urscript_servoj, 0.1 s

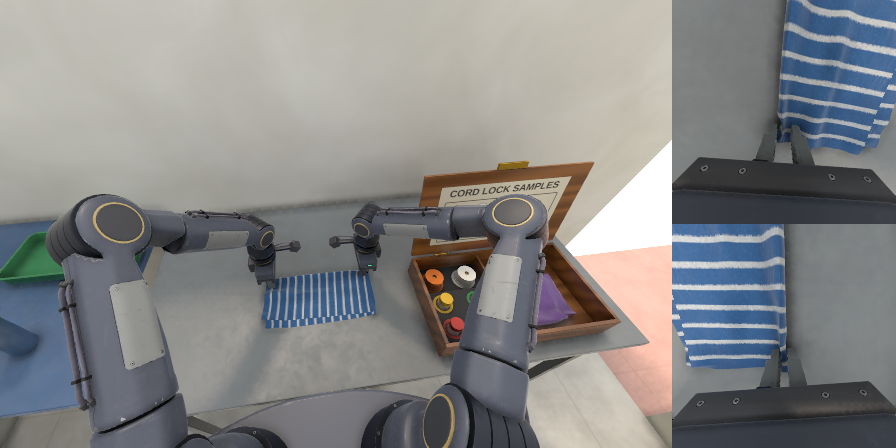R joints 25 63 44 91 -71 63 -40, 513 -158 818, 0 0 -100, 100 1 0, 9. L joints 3 56 15 90 -47 47 -47, 514 121 818, 0 0 -100, -100 -1 0, 18. Torso joints 527. Base. Head -8 47. Camera 53 -11 1544, 67 -9 -73, -14 -99 0
servoj([0.4381, 1.1007, 0.7650, 1.5956, -1.2456, 1.1080, -0.6955]) # right
rq_move(234) # right
servoj([0.0436, 0.9830, 0.2674, 1.5760, -0.8253, 0.8287, -0.8122]) # left
rq_move(212) # left
set_torso([0.527])
set_base([0.000, 0.000, 0.0000])
set_head([-0.1384, 0.8214])

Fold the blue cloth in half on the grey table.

servoj([0.4379, 1.0992, 0.7655, 1.5964, -1.2464, 1.1066, -0.6936]) # right
rq_move(199) # right
servoj([0.0424, 0.9805, 0.2670, 1.5795, -0.8267, 0.8260, -0.8100]) # left
set_head([-0.1408, 0.8207])
